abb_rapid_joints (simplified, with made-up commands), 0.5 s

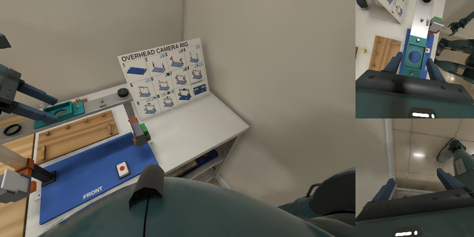R joints 17 39 -108 55 -158 15 -138, 137 -354 429, 0 -1 -100, -66 76 -1, 110. L joints 91 78 -77 115 -68 77 -32, 412 268 1067, 17 -46 -87, -94 -35 0, 64. Torso joints 401. Base. Head -9 49. Camera 107 -12 1326, 65 -10 -75, -15 -99 0
T_ROB_R: MoveAbsJ [17.4,38.8,-108.0,55.2,-158.0,15.3,-138.3], v10, fine, tool0;
T_ROB_R: g_MoveTo 110.0;
T_ROB_L: MoveAbsJ [90.9,78.0,-77.2,115.1,-68.3,77.1,-32.0], v10, fine, tool0;
T_ROB_L: g_MoveTo 64.0;
Set_torso [401.1];
Set_base [0.0,0.0,0.0];
Set_head [-8.6,48.6];

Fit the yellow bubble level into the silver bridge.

T_ROB_R: MoveAbsJ [17.5,38.8,-108.1,55.2,-158.0,15.3,-138.3], v10, fine, tool0;
T_ROB_L: MoveAbsJ [92.8,80.6,-74.1,105.8,-67.7,84.7,-33.7], v200, fine, tool0;
Set_base [0.0,0.1,0.0];
Set_head [-8.5,48.6];
